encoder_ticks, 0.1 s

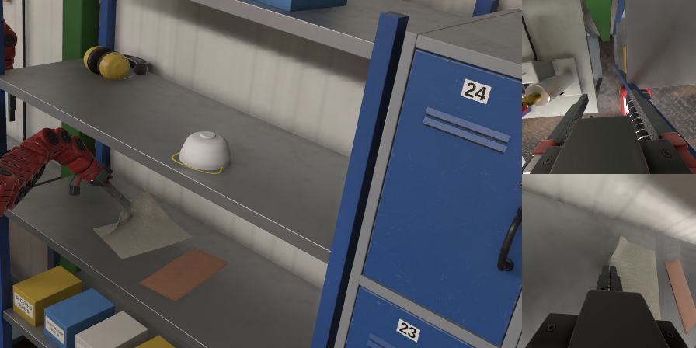R joints 5 22 -22 6 -58 -27 38, 776 -38 48, 56 -41 -72, -14 -90 40, 2. L joints 68 36 -30 5 18 -40 0, 623 357 236, 0 0 -100, 0 -100 0, 80. Torso joints 801. Camera -446 -1409 1057, 73 53 -43, 63 -76 13
2101,2296,1802,2113,1385,1745,2478,2,2823,2460,1707,2106,2258,1598,2043,80,801

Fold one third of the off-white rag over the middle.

2191,2260,1768,2168,1429,1750,2385,0,2824,2460,1707,2106,2258,1598,2043,80,801
